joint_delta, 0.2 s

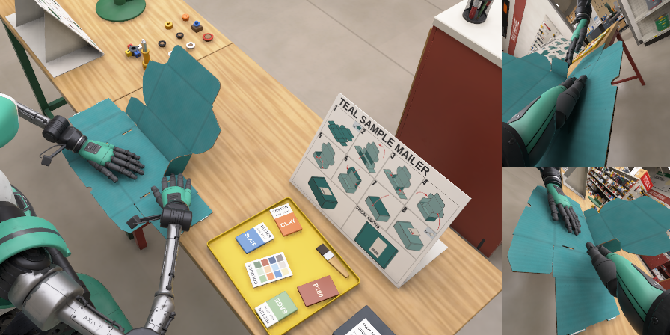R joints 59 70 -60 124 86 -43 -18, 449 -128 827, 7 16 -98, 47 87 17, 27, tips 56 104 74, 27 141 99, 4 150 106, -18 145 97, -39 121 88. L joints 72 80 -96 132 63 -9 -2, 392 113 771, 19 -32 -93, -50 78 -37, 30, tips 56 -104 75, 27 -143 97, 4 -154 101, -18 -145 98, -40 -123 85. Torso joints 179. Base. Camera 126 -884 2048, 38 48 -79, 79 -61 0

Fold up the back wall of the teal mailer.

R510456492497451484549501t500500500i502503496m500502497r500500500l499502497 L506482497488509440505485t500500500i498507507m502523519r504514513l500501501 T499 B500500500
